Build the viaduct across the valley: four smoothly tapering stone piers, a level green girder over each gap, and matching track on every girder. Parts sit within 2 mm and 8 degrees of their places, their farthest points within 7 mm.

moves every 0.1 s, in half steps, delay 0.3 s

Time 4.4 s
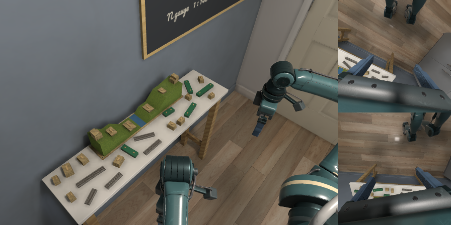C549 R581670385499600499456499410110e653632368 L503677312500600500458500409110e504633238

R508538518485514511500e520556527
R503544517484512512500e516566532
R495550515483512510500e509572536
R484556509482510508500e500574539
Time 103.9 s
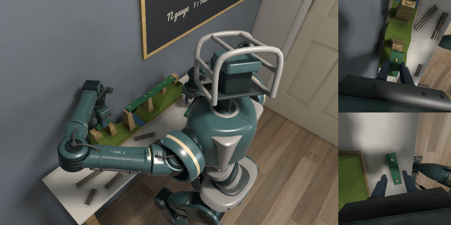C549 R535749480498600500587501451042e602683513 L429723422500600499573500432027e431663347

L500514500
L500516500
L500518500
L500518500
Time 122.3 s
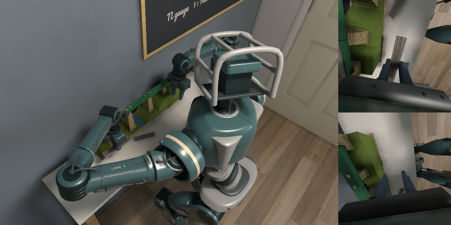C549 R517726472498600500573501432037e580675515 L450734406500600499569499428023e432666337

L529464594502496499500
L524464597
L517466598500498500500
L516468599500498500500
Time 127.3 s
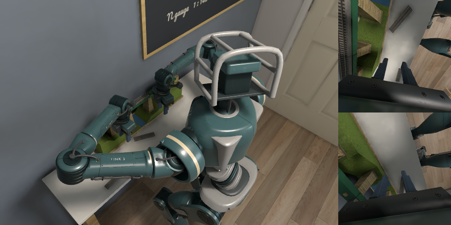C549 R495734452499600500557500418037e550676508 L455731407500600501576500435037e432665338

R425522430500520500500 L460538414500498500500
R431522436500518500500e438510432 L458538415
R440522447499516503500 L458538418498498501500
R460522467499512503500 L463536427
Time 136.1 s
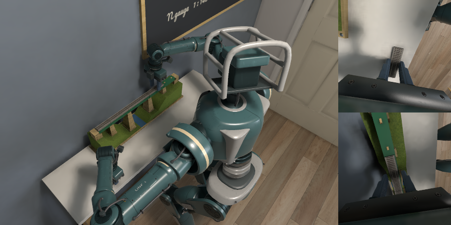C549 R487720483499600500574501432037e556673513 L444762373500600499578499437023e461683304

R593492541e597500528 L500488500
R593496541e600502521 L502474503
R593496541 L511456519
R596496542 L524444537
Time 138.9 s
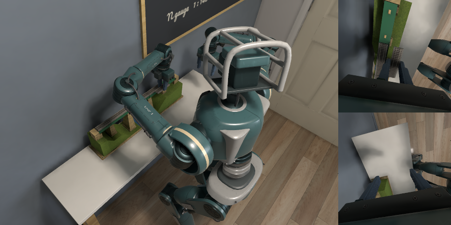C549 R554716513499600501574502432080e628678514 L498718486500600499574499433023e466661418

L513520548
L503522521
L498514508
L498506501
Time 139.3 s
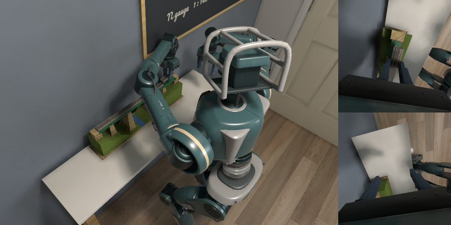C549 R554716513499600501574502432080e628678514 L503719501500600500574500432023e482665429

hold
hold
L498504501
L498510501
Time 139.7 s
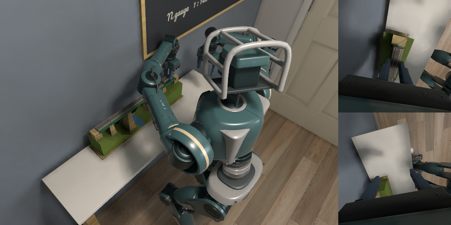C549 R554716513499600501574502432080e628678514 L503721502500600500574501432023e482666430

L500514500
L500514500
L498512501
L498512501
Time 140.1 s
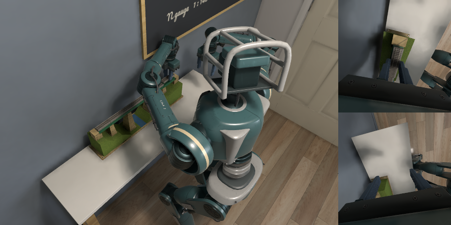C549 R554716513499600501574502432080e628678514 L503722502500600500574501432023e482666430

L500512500
L500512500
L500514500
L500516500
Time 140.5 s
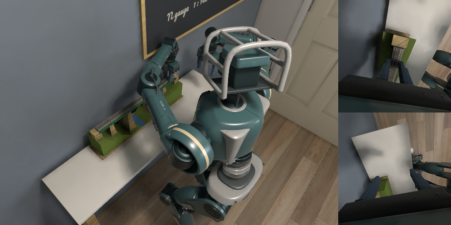C549 R554716513499600501574502432080e628678514 L503725502500600500574501432023e482668430

hold
hold
R504500507 L500508500
R511498515 L500502500500502500514
R522494527 L500500500
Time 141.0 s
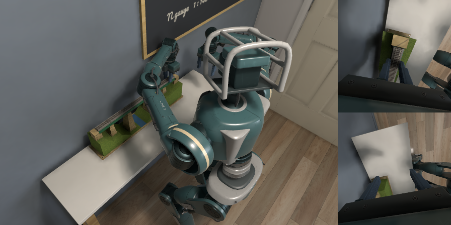C549 R554716513499600501574502432080e628678514 L503725502499600501574501433023e482668430

R532492535 L500500500500500500500
R536494539498500501500
R534498538 L500498500
R522504527 L500488500
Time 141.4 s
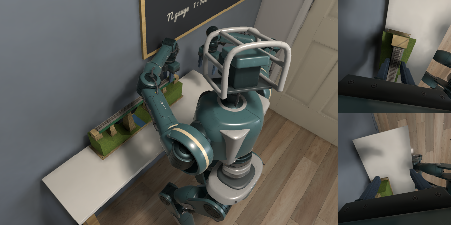C549 R556715516499600501574502432080e630678512 L503726502499600500573501432034e482668430

R511510512 L502474496
R505508504 L512458484
L522444469500500500540
L537442449500500500540
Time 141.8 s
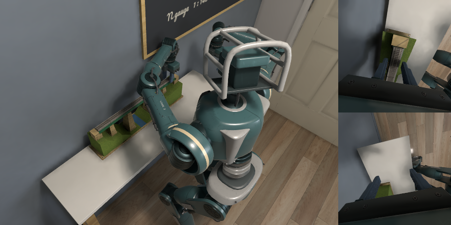C549 R563715523498600500573502432080e635679509 L503724502500600500573501432037e482668430

L547448434500500500540
L549460433499500498540e477456472
L544472440e484464477
L532488459e490482487
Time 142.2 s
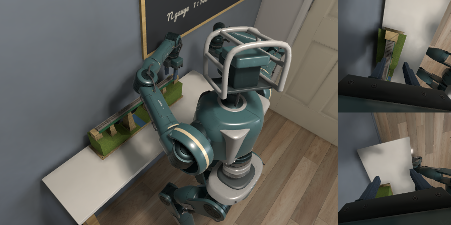C549 R564716524498600500574501432080e636679509 L508714496499600501574501432050e478660426

L518502476e494496494
L507506489e497502499
hold
hold
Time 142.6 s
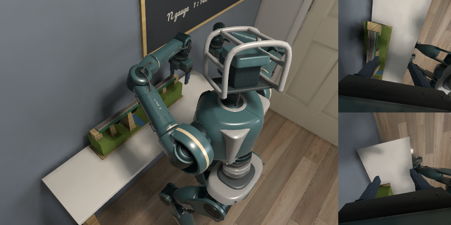C549 R564716524498600500574502432080e636679509 L517707483500600501574500432089e474653421

hold
hold
hold
hold
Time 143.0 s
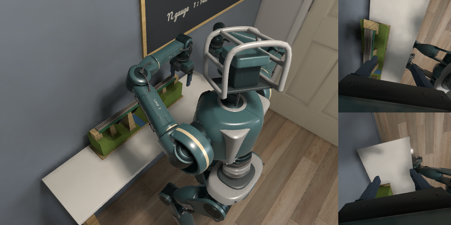C549 R563716524498600500573501432080e636679509 L518708482500600500574500432090e474653421

hold
hold
hold
hold
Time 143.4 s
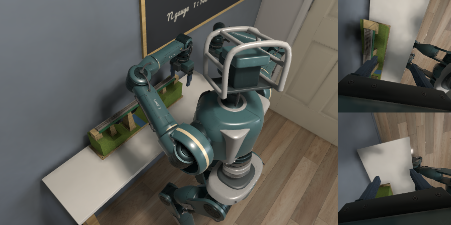C549 R563716524498600500574502432080e636679509 L518708482500600500574500432090e474653421

hold
hold
hold
hold
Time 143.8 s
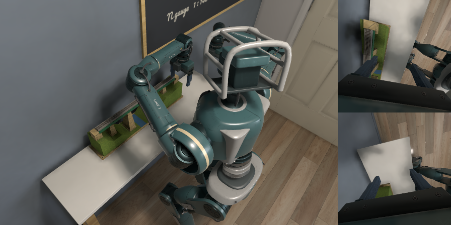C549 R563716524498600500574502432080e636679509 L518708482500600500574500432090e474653421

done
